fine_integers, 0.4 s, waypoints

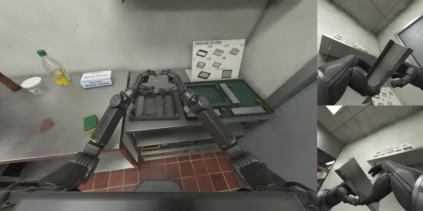R 522 -14 268, 31 94 -15, 43 0 91, 61, tips 12 2 105, 20 75 105, 5 76 105, -8 35 54, -18 33 49. L 549 19 254, 32 -94 -14, -42 -1 -91, 45, tips 12 -10 105, 19 -67 105, 5 -67 105, -8 -34 48, -18 -34 43. Base. Head 0 50. Camera 131 0 572, 63 0 -77, 0 -100 0
52237,-1370,26774,-8363,-21779,-20084,6054,1223,235,10451,2003,7547,10525,526,7551,10525,-798,3496,5372,-1820,3309,4883,54891,1880,25398,8392,-21688,20276,4460,1182,-968,10462,1950,-6682,10526,516,-6693,10516,-814,-3432,4760,-1810,-3415,4350,0,0,0,4,8801

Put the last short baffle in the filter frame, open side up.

52193,-7630,24110,-7232,-24241,-16128,5034,1233,512,10452,1999,7265,10524,523,7275,10527,-793,3402,5586,-1713,3252,4980,55632,3954,23515,7147,-23992,18890,3008,1410,-3290,10055,1857,-5484,10350,543,-5470,10238,-820,-3443,4734,-1781,-3419,4350,12,-19,-1,11,8798
